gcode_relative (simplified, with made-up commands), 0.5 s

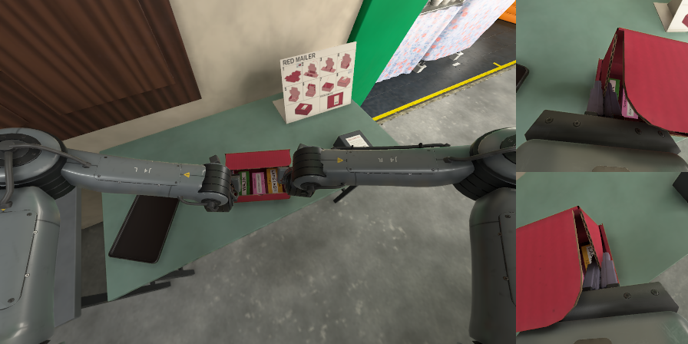R 537 -111 151, 60 -1 -80, -4 -100 -2, 6. L 526 107 143, 70 2 -71, 6 -100 3, 6. Base. Head 0 62. Camera 224 0 732, 47 0 -88, 0 -100 0

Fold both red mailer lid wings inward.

T1 G91 G1 X-18.0 Y-0.5 Z-31.5 A0.2 B-17.9 C0.0 S0.0
T2 G91 G1 X-10.1 Y-1.1 Z-20.7 A0.4 B-11.4 C0.2 S24.1
